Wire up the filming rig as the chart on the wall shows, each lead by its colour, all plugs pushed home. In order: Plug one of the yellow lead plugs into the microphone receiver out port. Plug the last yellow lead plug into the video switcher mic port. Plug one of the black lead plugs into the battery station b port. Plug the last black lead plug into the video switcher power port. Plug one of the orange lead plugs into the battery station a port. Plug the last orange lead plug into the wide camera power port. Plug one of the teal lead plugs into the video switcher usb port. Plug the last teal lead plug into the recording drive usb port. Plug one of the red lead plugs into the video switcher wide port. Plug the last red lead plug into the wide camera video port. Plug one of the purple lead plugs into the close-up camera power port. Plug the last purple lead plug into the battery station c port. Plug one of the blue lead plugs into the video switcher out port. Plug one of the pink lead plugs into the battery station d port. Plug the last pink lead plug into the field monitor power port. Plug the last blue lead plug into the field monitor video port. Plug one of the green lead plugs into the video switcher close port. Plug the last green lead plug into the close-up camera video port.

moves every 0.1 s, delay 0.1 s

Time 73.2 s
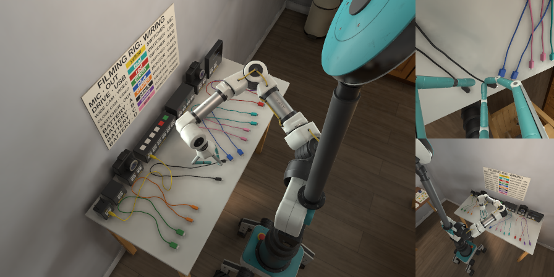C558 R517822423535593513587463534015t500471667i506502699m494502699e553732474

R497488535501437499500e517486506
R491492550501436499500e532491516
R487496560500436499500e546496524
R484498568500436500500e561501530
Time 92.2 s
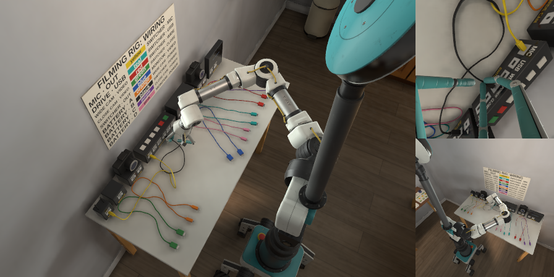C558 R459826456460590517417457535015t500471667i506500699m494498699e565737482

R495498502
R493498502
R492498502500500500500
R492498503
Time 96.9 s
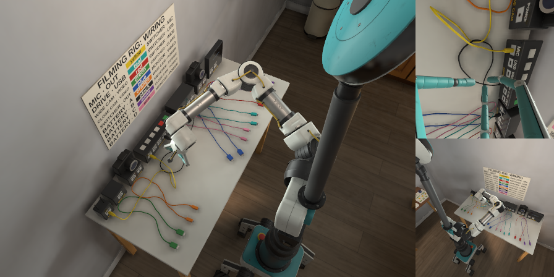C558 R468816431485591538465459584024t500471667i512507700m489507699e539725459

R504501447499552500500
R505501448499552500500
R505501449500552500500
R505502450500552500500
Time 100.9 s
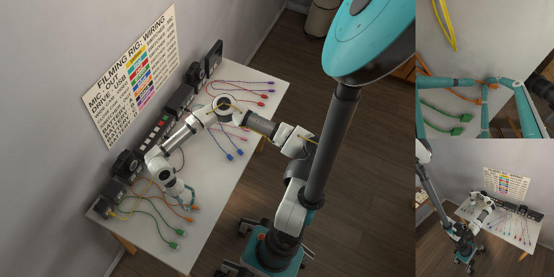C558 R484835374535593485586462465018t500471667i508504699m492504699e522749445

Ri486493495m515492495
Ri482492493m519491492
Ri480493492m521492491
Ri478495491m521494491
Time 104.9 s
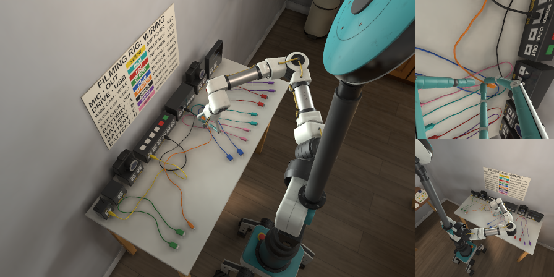C558 R498819479475593528437463568015t500471667i506501699m493500699e598736490

R465509516501464500500
R471510513501477501500
R479509509501487501500
R485507506
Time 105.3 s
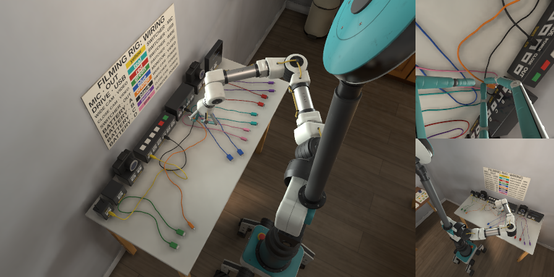C558 R488822483468593519419463546015t500471667i506501699m493500699e597739490

R492504503500498501500
hold
hold
hold
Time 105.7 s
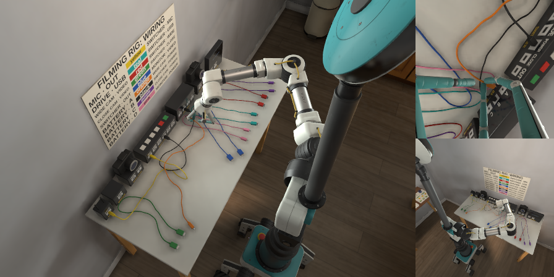C558 R485824485467593518418462543015t500471667i506501699m493500699e595740490

R498500501501499501500
R495501504502497502500
R492502506502496503500
R491502507502495504500
R491502507502495504500
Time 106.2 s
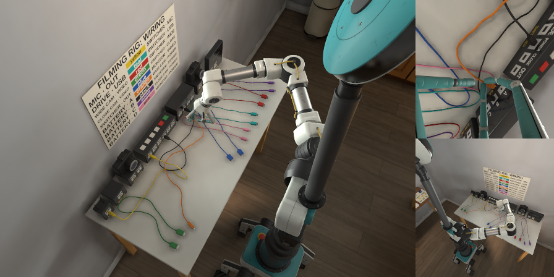C558 R484824486465592518418460541015t500471667i506501699m493500699e595740490

R492502507502495504500
R493501506502496503500
R494501504
R496500503
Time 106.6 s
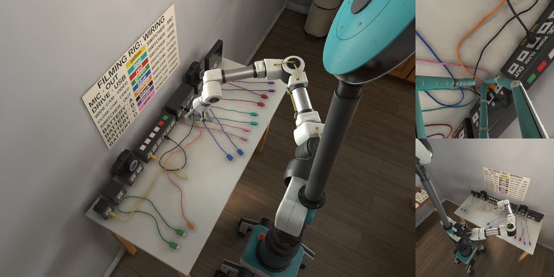C558 R480825489460590518418456535015t500471667i506501699m493500699e596742491

R496500501
R497500501
hold
R498499500
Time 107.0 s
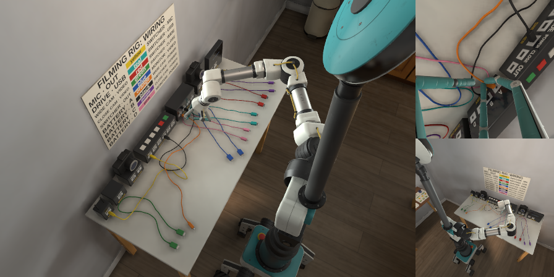C558 R479826490459589518417455535015t500471667i506501699m493500699e595742490

R497498500
R497498501
R497498501
R497498500
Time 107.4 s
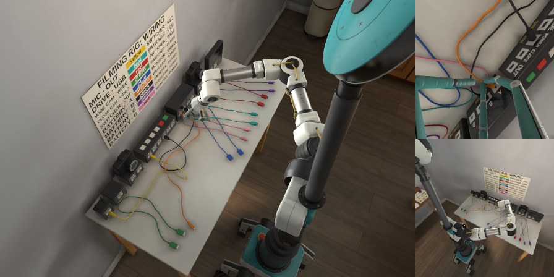C558 R478826490459590518417455535015t500471667i506500699m493499699e594742490

hold
hold
hold
hold
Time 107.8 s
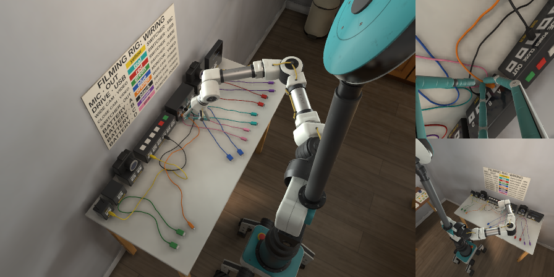C558 R478826490459590518417455535015t500471667i506499699m493498699e594742490

R497498500
R495498501
R494498502
R492497502
R492497503500501501500
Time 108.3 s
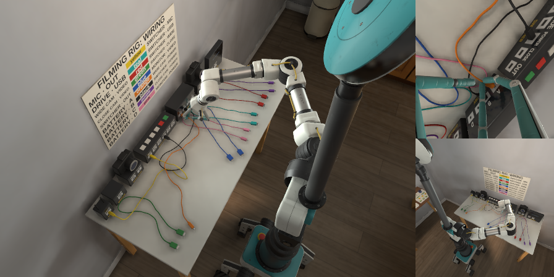C558 R477826491460590518417456535016t500471667i506497698m493495698e593742490

R491497503
R491497503
R490497503
R489497504501501501500
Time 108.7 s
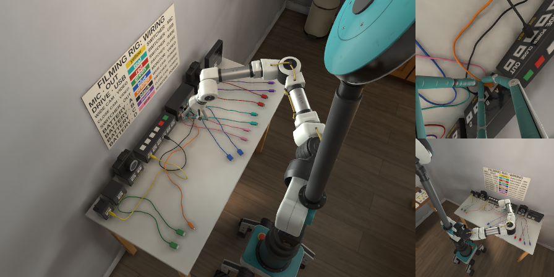C558 R476826491460590518418456536020t500471667i506493697m494491697e591742490

R489497504
hold
hold
R499499500i497516502m503517502e501499500
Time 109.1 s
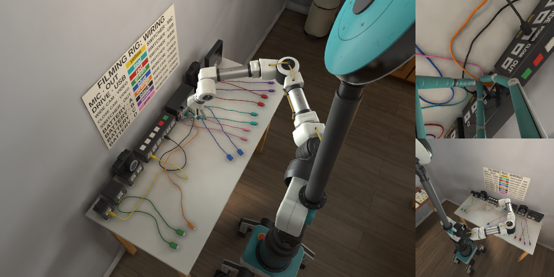C558 R474825492460590519418456536022t500471667i506491696m494489697e589742490

R504501497i499518503m500518502e507500501
R507501495i501519503m499519502e508499501
R508501495i500519503m499519502
R506500496i498517503m502517502
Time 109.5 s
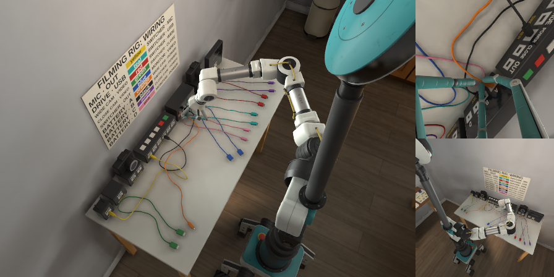C558 R476826491460590519418456536017t500471667i507498698m492497697e591742490

R504500497i494515502m507515502
R502499498
hold
hold
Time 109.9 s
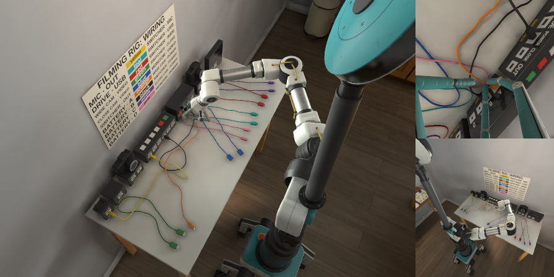C558 R478826490459589519418455536020t500471667i507508700m492507700e593741490

hold
Ri503502500m500499500
Ri505502500
R498499500500500500500i506504500
R499499499i506507501m501503500
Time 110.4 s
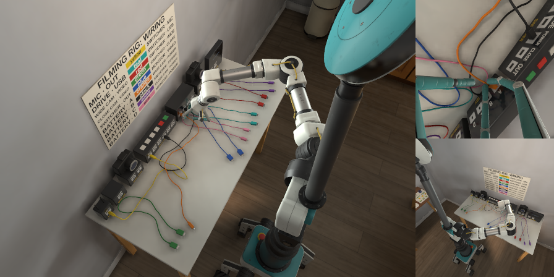C558 R478826491459589519418455536020t500471667i508507700m492506700e593741490

Ri502506502m501506501
Ri498500501m501509501
Ri496497500m501512501
Ri496496499m501513502
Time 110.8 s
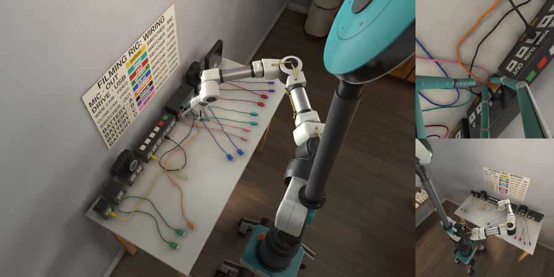C558 R478826491460590519418455536025t500471667i512514701m492506700e593741490

Ri495495498m501515502
Ri492493497m501516502
Ri491494497m501516502
Ri492496498m501516502
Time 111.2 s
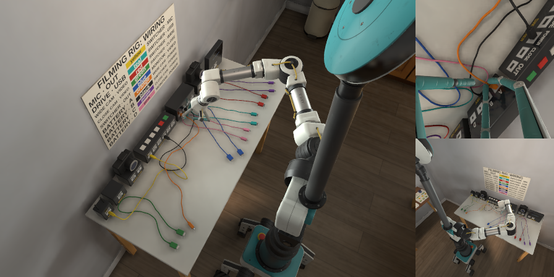C558 R478826490460590519418456537022t500471667i509509700m492507700e593741490

Ri493499498m501517501
Ri495501499
hold
R498498499
R499497499
R501496498
R503491497
R505484495
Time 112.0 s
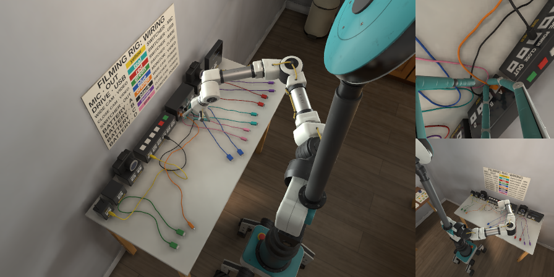C558 R479826490460590519418456537023t500471667i507510700m491510701e594741490

R506477489500503501500
R507473481500508501500i505501501m499490499
R507476467499517500500i507500501m497483499
R505481463500521500500i506499500m497489498
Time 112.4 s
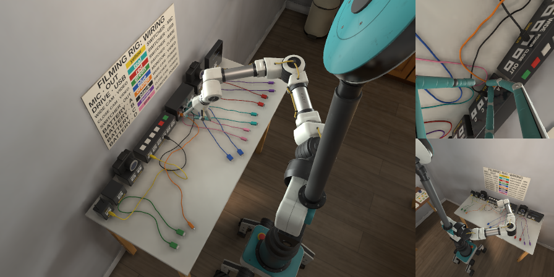C558 R481820487460589520420455540023t500471667i506509700m492511701e595739490

R502489471500517500500i503498500
R501495484
Ri501499500m499500500
Rm499500500
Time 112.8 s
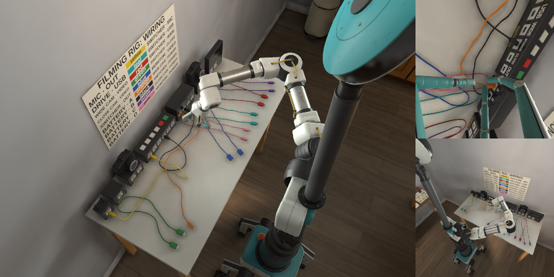C558 R481817479464589527428455553023t500471667i511507700m490506699e590736489

hold
hold
R501497492500504500500
R502496482500511499500
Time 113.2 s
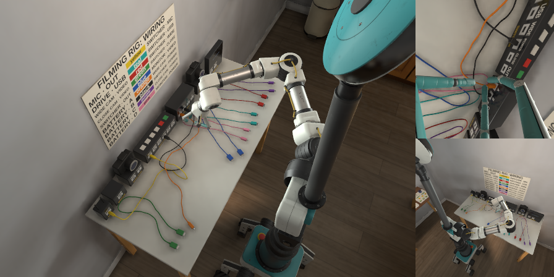C558 R482817479464590527429455554024t500471667i511507700m489506699e590735489

R500496463499523499500
R496497444499536499500
R492498431499545499500
R490499424500550499500e409485459
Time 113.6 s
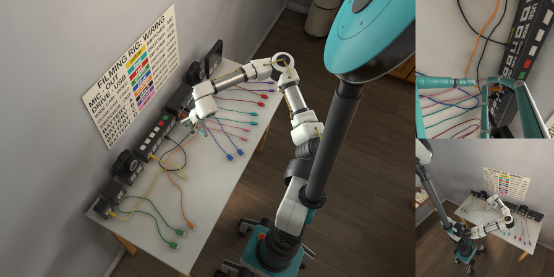C558 R482816465476590535449457575024t500471667i511507700m489506699e574731484

R490499423500552499500e410489451
R491500424500553500500
R491500425499554500500
R491501427499554501500
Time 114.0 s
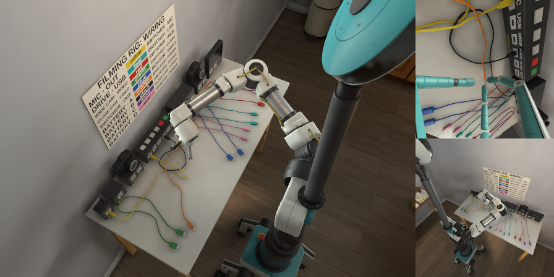C558 R480816442499591542498458591024t500471667i511507700m489506699e546729467

R491501428499553501500
R492502429499553501500
R492501429499553501500e458510450
R493501431499553501500e465506453
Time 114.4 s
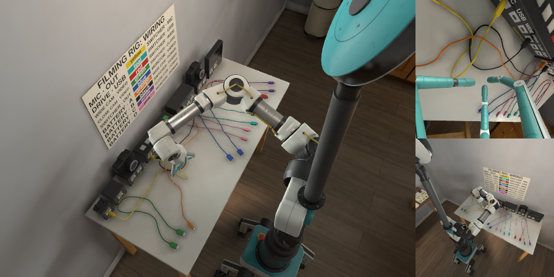C558 R479817419522591534549459577024t500471667i511507700m489506699e529733451

R493501432500553501500
R494501432500552501500
R495502433499552501500
R496501434499553501500
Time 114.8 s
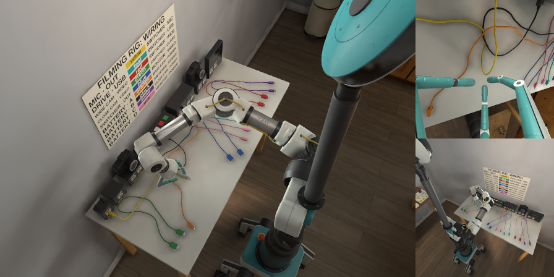C558 R477818396537592517584460537024t500471667i511507700m489506699e520736438

R497503434500553502500
R498504434500553502500
R499506433500553501500
R500508434500553501500
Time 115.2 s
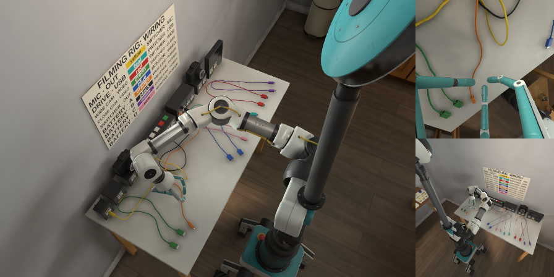C558 R477819376538592497592462491024t500471667i511507700m489506699e518740435

R501509437500550501500
R502509443500546501500
R502507453499537501500
R502505465499527501500
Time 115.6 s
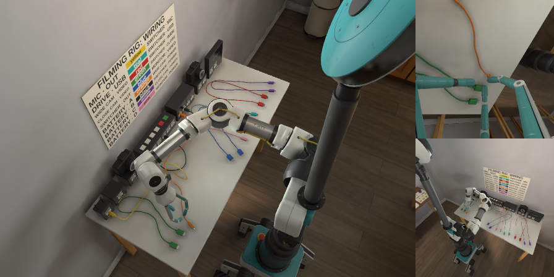C558 R476822354529593477572463441024t500471667i511507700m489506699e517743434

R502503478499517500500
R501501488500509500500
R501500495
hold
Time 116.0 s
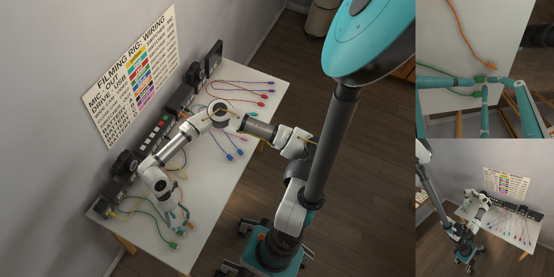C558 R476823348526593473563463432024t500471667i511507700m489506699e517744434

hold
R504504505
R508509511
R513517519
R517521523
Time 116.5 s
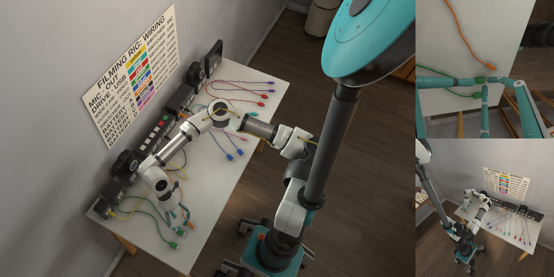C558 R477825350525593473562463431024t500471667i511507700m489506699e518745437

R515522520499501500500
R511520513
R506516505
R504512500
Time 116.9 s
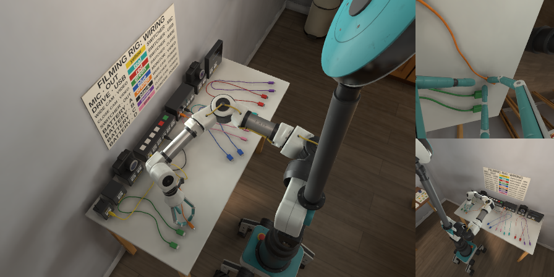C558 R482832356525593471562462431024t500471667i511507700m489506699e521748443

R503507497
hold
R501501497
R501500498
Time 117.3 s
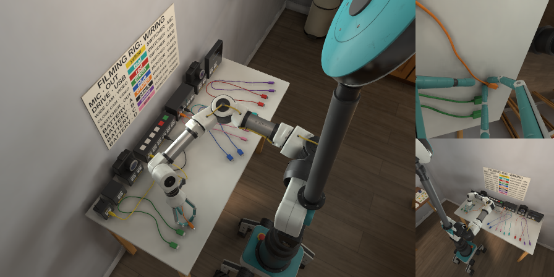C558 R483835356525593471562462431024t500471667i511507700m489506699e521749443

hold
hold
Ri490493497m508495498
Ri485490496
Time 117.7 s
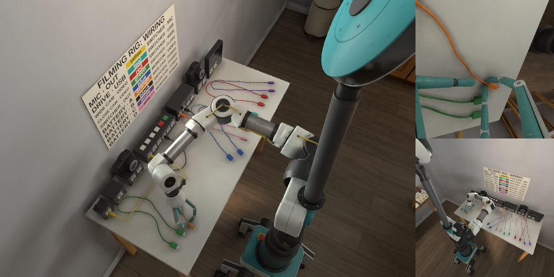C558 R483835356525593471562462431023t500471667i511507700m489506699e521749443

Ri485490496m507496499
Ri484491495m512496498
Ri483492493m518497496
Ri482493492m521498494
